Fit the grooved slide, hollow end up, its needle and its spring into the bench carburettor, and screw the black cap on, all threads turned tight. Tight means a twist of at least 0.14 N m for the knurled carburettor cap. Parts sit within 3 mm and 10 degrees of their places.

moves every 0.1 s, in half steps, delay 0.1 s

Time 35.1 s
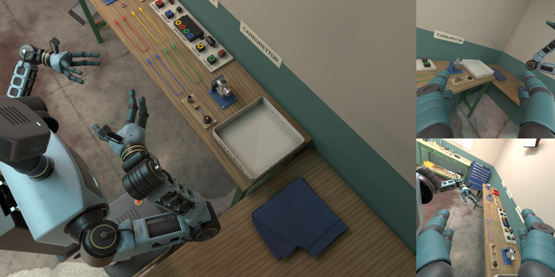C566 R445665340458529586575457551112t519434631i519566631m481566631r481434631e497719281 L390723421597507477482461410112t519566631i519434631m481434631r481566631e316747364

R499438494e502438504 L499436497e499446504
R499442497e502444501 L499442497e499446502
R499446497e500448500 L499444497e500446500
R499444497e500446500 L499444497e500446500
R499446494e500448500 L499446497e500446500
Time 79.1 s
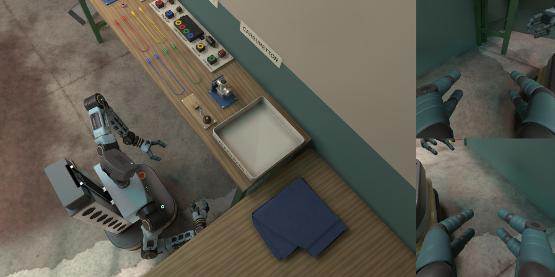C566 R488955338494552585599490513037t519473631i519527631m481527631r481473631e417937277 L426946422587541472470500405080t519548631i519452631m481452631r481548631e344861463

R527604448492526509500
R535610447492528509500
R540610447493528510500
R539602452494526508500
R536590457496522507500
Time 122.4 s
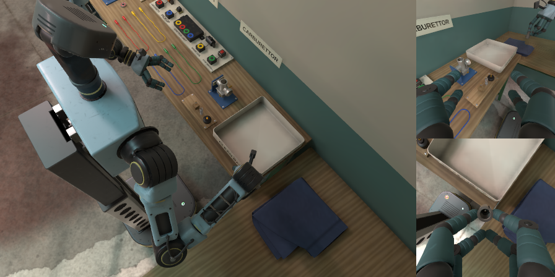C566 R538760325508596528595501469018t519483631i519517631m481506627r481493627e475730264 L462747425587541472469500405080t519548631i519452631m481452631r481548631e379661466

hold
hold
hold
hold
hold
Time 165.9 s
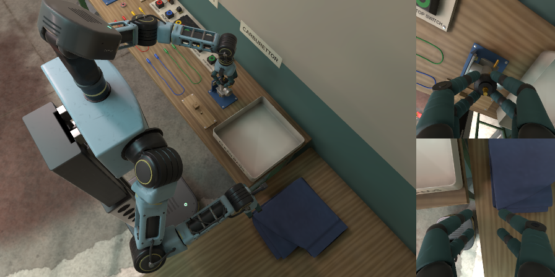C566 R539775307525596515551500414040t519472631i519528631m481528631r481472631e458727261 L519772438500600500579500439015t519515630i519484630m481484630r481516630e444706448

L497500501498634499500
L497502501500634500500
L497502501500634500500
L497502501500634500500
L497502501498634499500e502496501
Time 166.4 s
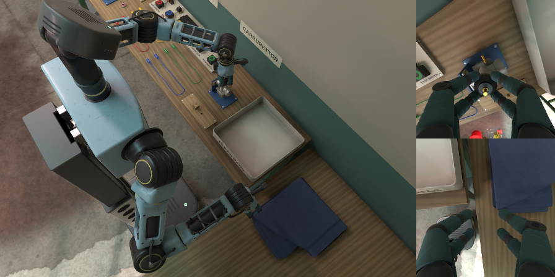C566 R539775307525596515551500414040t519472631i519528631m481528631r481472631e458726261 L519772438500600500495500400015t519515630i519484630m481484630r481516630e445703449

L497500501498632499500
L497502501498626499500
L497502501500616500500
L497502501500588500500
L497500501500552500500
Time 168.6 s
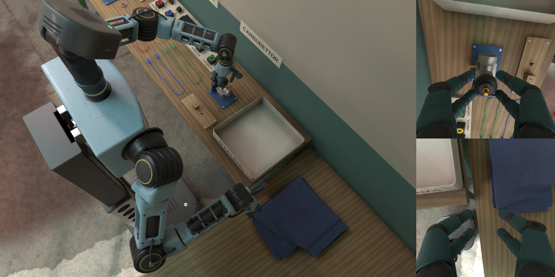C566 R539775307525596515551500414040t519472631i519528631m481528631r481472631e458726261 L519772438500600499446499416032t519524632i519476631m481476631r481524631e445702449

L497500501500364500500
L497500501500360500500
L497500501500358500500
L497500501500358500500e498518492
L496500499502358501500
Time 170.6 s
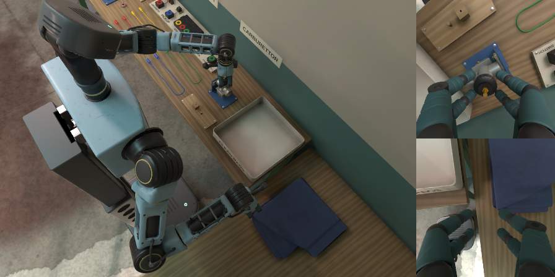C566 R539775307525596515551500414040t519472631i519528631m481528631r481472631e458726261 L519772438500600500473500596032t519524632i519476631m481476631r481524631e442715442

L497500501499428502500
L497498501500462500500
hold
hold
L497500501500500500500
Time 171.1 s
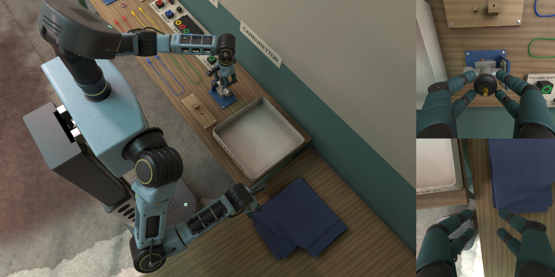C566 R539775307525596515551500414040t519472631i519528631m481528631r481472631e458726261 L519772438500600500443500582032t519524632i519476631m481476631r481524631e442716441

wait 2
Lt500498500i500502500m500501500r500498500
Lt500494500i500505500m500505500r500494500
Li500505500
Lt500495500i500505500m500505500r500494500
Lt500498500i500502500m500502500r500498500
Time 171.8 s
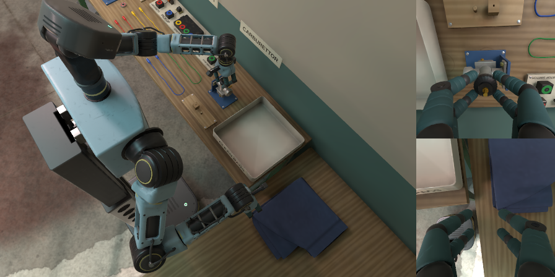C566 R539775307525596515551500414040t519472631i519528631m481528631r481472631e458726261 L519772438500600500444500583021t519518632i519481631m481481631r481518631e443716441

Lt500495498i500506498m500506498r500494498
Lt500492497i500511496m500510497r500489496
L497498501500522500500t500495498i500508497m500507498r500493497
L498498499500556500500t499495498i500509497m500507498r500493497
L498498499500592500500t499494498i500510497m500508497r500491497
L497498501500618500500i500511497m500509497r500490497
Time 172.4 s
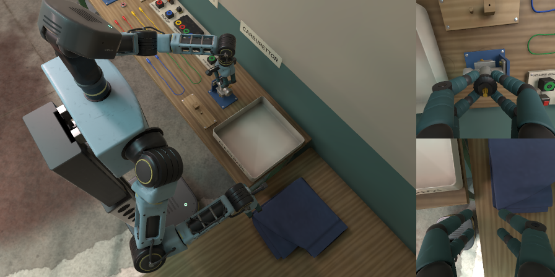C566 R539775307525596515551500414040t519472631i519528631m481528631r481472631e458726261 L519773438500600500467500594017t519516631i519483631m481484630r481516630e443715442

L497498501498632499500t500492497i500513495m500511496r500488495e502488511
L497498501498638499500t500491496i500515494m500513495r500486494
L497498501498642499500t500490496i500516493m500514494r500485494
L497496501501642498500
L497496501501642498500i500517493m500514494r500485494
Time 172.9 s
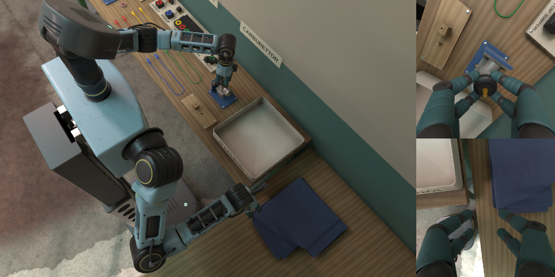C566 R539775307525596515551500414040t519472631i519528631m481528631r481472631e458726261 L519773438500600499552501586015t519515630i519484630m481484630r481515630e443712444

L497496501501642498500m500515494
L497496501500642500500
L497498501500642500500
L497496501498642499500
L496496502498642499500
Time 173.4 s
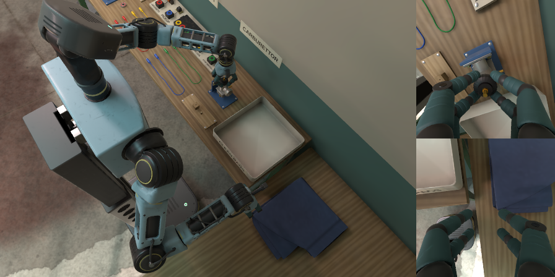C566 R539775307525596515551500414040t519472631i519528631m481528631r481472631e458726261 L519773438499600500600501500015t519515630i519484630m481485630r481515630e444708447

L497496501498642499500
L497498501501644498500
L497498501501644498500
L497496501499642497500e502492504
L499496502498642499500
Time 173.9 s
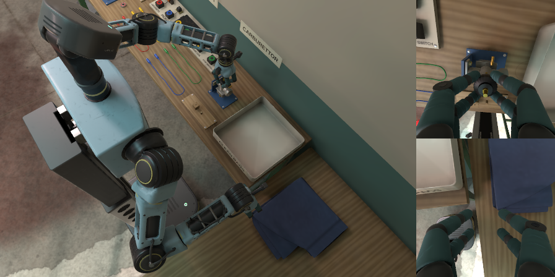C566 R539775307525596515551500414040t519472631i519528631m481528631r481472631e458726261 L519773438500600500542500409015t519515630i519484630m481485630r481515630e444705448

L499496502498642499500
L499496502500642500500
L497498501500642500500
L497498501500636500500
L497496501498624499500
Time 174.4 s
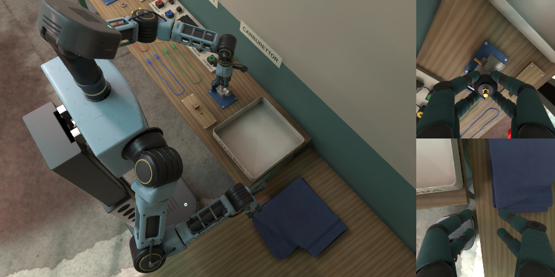C566 R539775307525596515551500414040t519472631i519528631m481528631r481472631e458726261 L519773438500600500444500417015t519515630i519484630m481485630r481515630e445702449

L497496501498594499500
hold
L497496501500524500500t499491497i500516493m500513494
Lt499495498i500510496m500508497r500490496
hold
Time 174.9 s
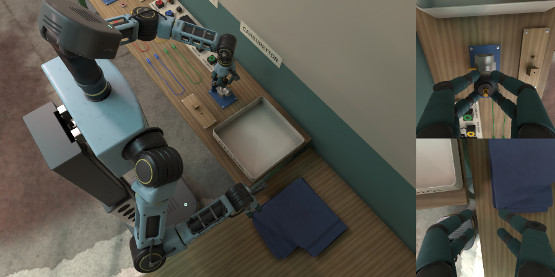C566 R539775307525596515551500414040t519472631i519528631m481528631r481472631e458726261 L519773438500600499415499447015t519515630i519484630m481485630r481515630e445701449

Lt499494498
Lt500495499i500507497m500506498r500493497
Lt500499499i500502499m500502499r500498499
Lt500501500i500499500m500499500r500501500
Lt500503500i500497500m500497500r500503500
Lt500505500i500495500m500495500r500505500
Lt500506500i500494500m500493500r500506500
Lt499505500
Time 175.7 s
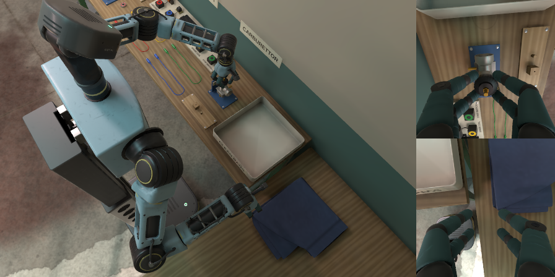C566 R539775307525596515551500414040t519472631i519528631m481528631r481472631e458726261 L519772438500600499415499447027t519521631i519478631m481479630r481521631e445701449

Lm500497501
L498500499500492500500
L498500499500462500500
L497498501500426500500
L497498501500394500500
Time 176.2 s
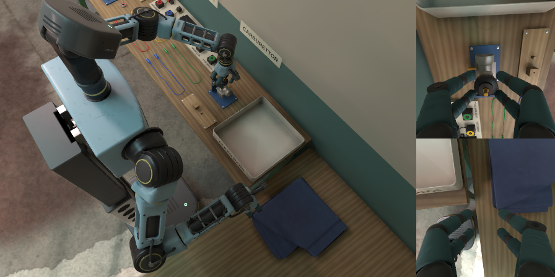C566 R539775307525596515551500414040t519472631i519528631m481528631r481472631e458726261 L519772438499600499422499438032t518524631i519476631m481476631r481524631e445702449

L497498501500374500500
L497498501500364500500e496516495
L496496499500360500500
L496498499502358501500
L497498501502358501500
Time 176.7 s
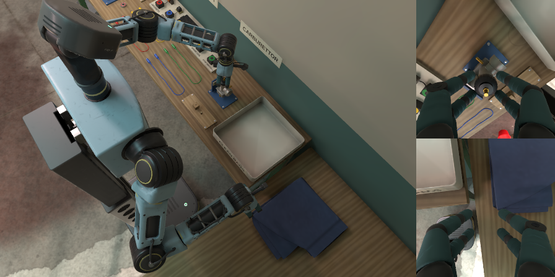C566 R539775307525596515551500414040t519472631i519528631m481528631r481472631e458726261 L519772438500600499513499401033t518524631i519476631m481476631r481524631e444704449

L497498501502358501500
L497498501500358500500
L498498499500358500500
L497500498500358500500
L497500501502358501500e496520488
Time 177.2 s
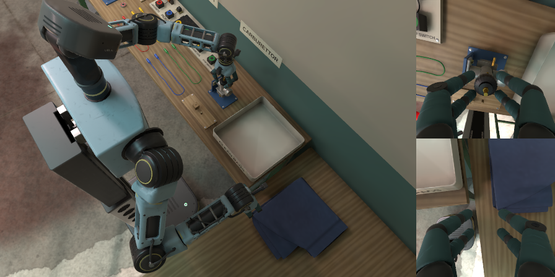C566 R539775307525596515551500414040t519472631i519528631m481528631r481472631e458726261 L519772438500600499587500451033t518524631i519476631m481476631r481524631e444707447

L497500501502358501500
L497500501500358500500
L497498501500358500500
L497498498500358500500
L497498498500358500500
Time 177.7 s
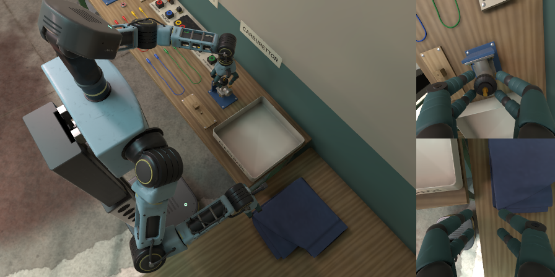C566 R539775307525596515551500414040t519472631i519528631m481528631r481472631e458726261 L519772438500600499581500558033t518524631i519476631m481476631r481524631e443711445

L497500501502358501500
L497500501502358501500
L497500501499358502500
L497498501500360500500
L497498501500370500500e499520480
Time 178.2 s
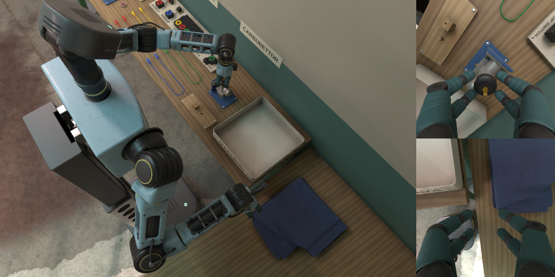C566 R539775307525596515551500414040t519472631i519528631m481528631r481472631e458726261 L519772438500600500492500600033t518524631i519476631m481476631r481524631e443714443

L496500499500388500500
L496500499500426500500
hold
hold
hold
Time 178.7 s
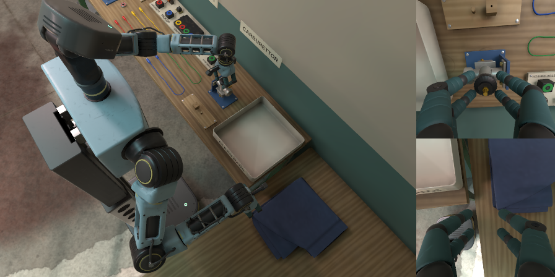C566 R539775307525596515551500414040t519472631i519528631m481528631r481472631e458726261 L519772438500600500444500583033t518524631i519476631m481476631r481524631e442716440

hold
Lm500501500
L497498501t500496501i500504501m500505500r500496501
hold
Lt500496500i500504500m500505500r500496500
Lt500494500i500505500m500504500r500495500
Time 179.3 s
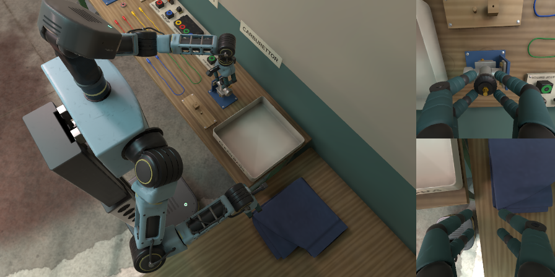C566 R539775307525596515551500414040t519472631i519528631m481528631r481472631e458726261 L519772438500600500444500583025t518520631i519480631m481481631r481520631e442716440

Lt500496499i500505499m500504499r500495499
Lt500493498i500510497m500510497r500490497
Lt500491496i500515494m500516494r500485494
Lt500490496i500516494m500517493r500485494
L497498501500522500500
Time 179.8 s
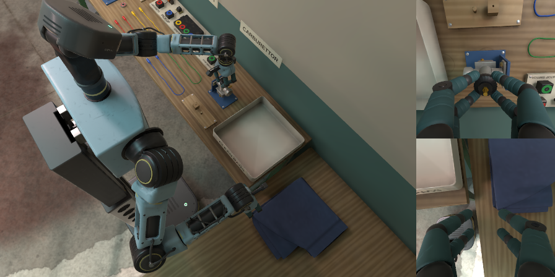C566 R539775307525596515551500414040t519472631i519528631m481528631r481472631e458726261 L519772438500600500445500583016t519516630i519484630m481484630r481516630e442716440

L497496501500554500500t500494498i500511496m500512495r500489496
L497496501500590500500
L497496501500618500500m500511496
L497496501498632499500i500512495
L497496501498640499500t500492497i500514494m500513494r500486494
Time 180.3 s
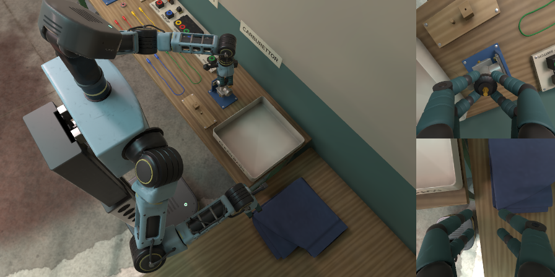C566 R539775307525596515551500414040t519472631i519528631m481528631r481472631e458726261 L519772438499600500503500600016t519516630i519484630m481485630r481516630e443714443

L497496501499642497500t500491496i500516493m500515493r500484493
L497496501501642498500i500517493m500516493
L497496501501642498500r500484493
L497496501500642500500t499492497
L497496501500642500500
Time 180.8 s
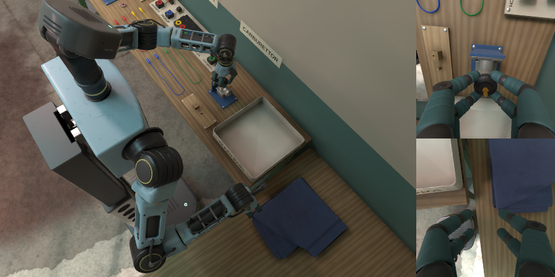C566 R539775307525596515551500414040t519472631i519528631m481528631r481472631e458726261 L519773438500600500587500549015t519515629i519484630m481485630r481515630e443710446

L497496501498642499500e503488507
L497496501498642499500
L497496501498642499500
L497496501501642498500
L497496501501642498500
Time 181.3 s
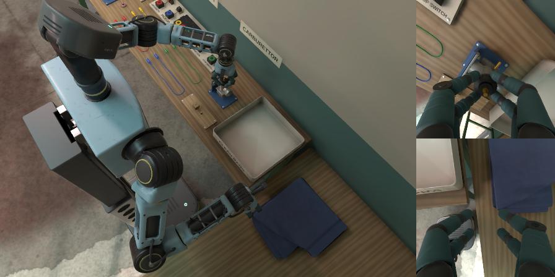C566 R539775307525596515551500414040t519472631i519528631m481528631r481472631e458726261 L519773438500600500581500442015t519515629i519484630m481485630r481515630e444707447

L497496501500642500500
L499496502500642500500
L499496502498642499500
L499496502498644499500
L497496501498642499500
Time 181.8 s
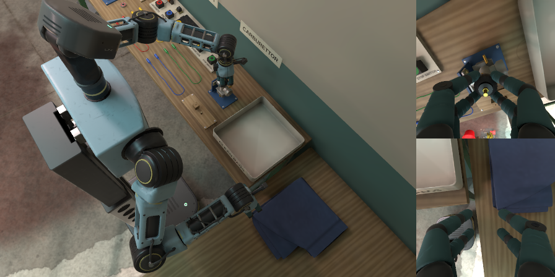C566 R539775307525596515551500414040t519472631i519528631m481528631r481472631e458726261 L519773438500600500491500400015t519515629i519484630m481485630r481516630e445703449

L497496501500642500500
L497496501500636500500
L497496501500624500500
L497496501498594499500
L497496501498554499500
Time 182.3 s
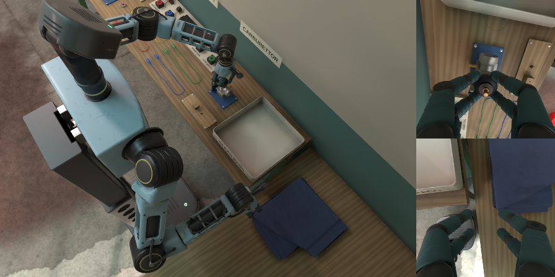C566 R539775307525596515551500414040t519472631i519528631m481528631r481472631e458726261 L519773438500600500421500439015t519515629i519484630m481485630r481516630e445701449

hold
Lt499494498i501514494m501512495r501487494
Lt499496499i501511495m501509497r501489496
Li501511495m501509497r501489496
Li501511496m501509497r501489496
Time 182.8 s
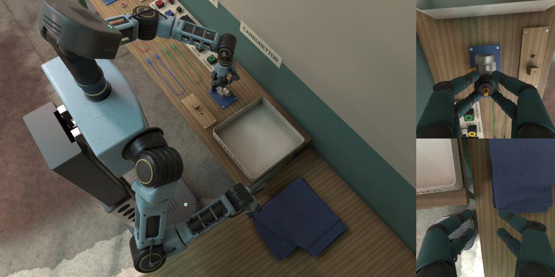C566 R539775307525596515551500414040t519472631i519528631m481528631r481472631e458726261 L519773438500600499415499447017t519516630i519484630m481485630r481516630e445701450

Li501511496m501509497r501489496
L497494501i501511496m501509497r501489496
Li501511496m501509497r501489496
Li501511495m501509496r501489495
Lt499494498i501511495m501509496r501489495
Li501511495m501509496r501489495
Li501511496m501509497r501489496
Li501511496m501509497r501489496
Lt500496499i501508497m501506498r501492497
Lt500499499i500502499m500502499r500498499
Lt500501500i500499500m500499500r500501500
Lt500503500i500497500m500497500r500503500
Lt500504500i500496500m500496500r500504500
hold
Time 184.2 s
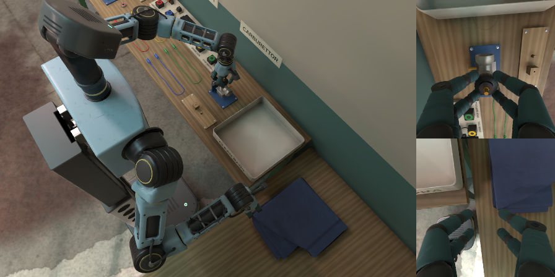C566 R539775307525596515551500414040t519472631i519528631m481528631r481472631e458726261 L519772438500600499415500447024t519521630i519480630m481482630r481520631e445700450

hold
Lt500502500i500498500m500496500r500502500
L497498501500492500500t500502501i500498501
L496498499500464500500i500498501m500497501r500502501e499510497
L496498499500428500500m500498501
L496498499500394500500i500499500
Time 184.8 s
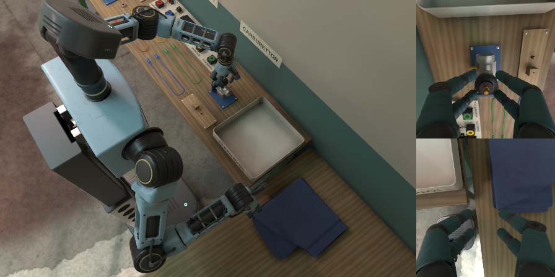C566 R539775307525596515551500414040t519472631i519528631m481528631r481472631e458726261 L519772438500600499422499438030t519523631i519477631m481477631r481523631e445702450

L497498501502374501500i500499500m500499500
L498498499502364501500t500501500
L498500499500360500500
L498498499501358498500
L497498501500358500500
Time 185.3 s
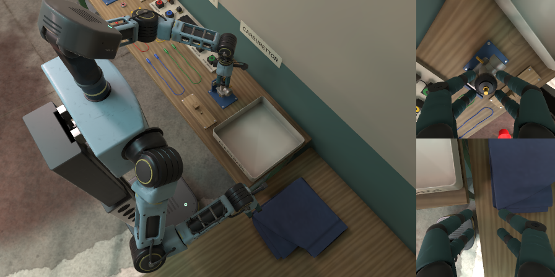C566 R539775307525596515551500414040t519472631i519528631m481528631r481472631e458726261 L519772438500600499503499400032t519524631i519476631m481476631r481524631e444704449

L497498501500358500500
L497500501500358500500
L497500501500358500500e497520491
L497500501502358501500
L496500499502358501500
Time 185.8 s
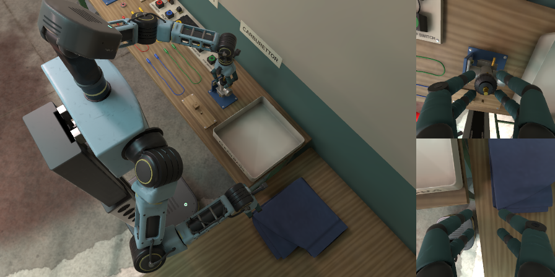C566 R539775307525596515551500414040t519472631i519528631m481528631r481472631e458726261 L519772438500600499592500460032t519524631i519476631m481476631r481524631e444707447

L497498501500358500500
L498498499500358500500
L497498501500358500500
L496500499500356500500
L497500501500358500500
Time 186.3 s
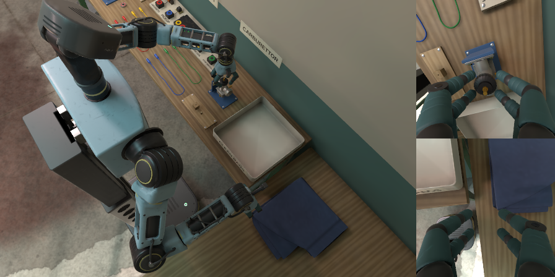C566 R539775307525596515551500414040t519472631i519528631m481528631r481472631e458726261 L519772438500600500587500549032t519524631i519476631m481476631r481524631e443710446

L497500501500358500500
L497498501499358502500e501522481
L497498501500358500500
L496500499499360502500
L498500499500370500500
